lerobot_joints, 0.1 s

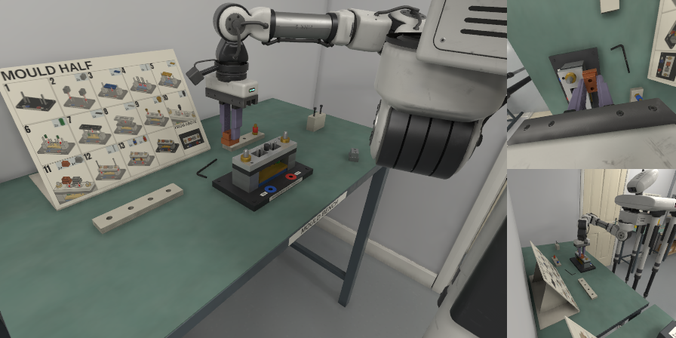R joints 67 100 -80 126 -75 91 -36, 620 -14 139, 0 2 -100, 100 10 0, 20. Torso joints 673. Base. Camera 137 403 418, 60 -62 -51, -70 -71 4
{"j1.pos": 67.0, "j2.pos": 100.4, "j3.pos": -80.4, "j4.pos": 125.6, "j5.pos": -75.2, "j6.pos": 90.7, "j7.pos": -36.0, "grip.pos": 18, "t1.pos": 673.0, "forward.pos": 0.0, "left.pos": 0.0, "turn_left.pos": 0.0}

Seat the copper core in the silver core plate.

{"j1.pos": 75.6, "j2.pos": 100.2, "j3.pos": -77.7, "j4.pos": 130.2, "j5.pos": -73.5, "j6.pos": 91.8, "j7.pos": -36.7, "grip.pos": 0, "t1.pos": 672.9, "forward.pos": 0.1, "left.pos": 0.0, "turn_left.pos": 0.0}
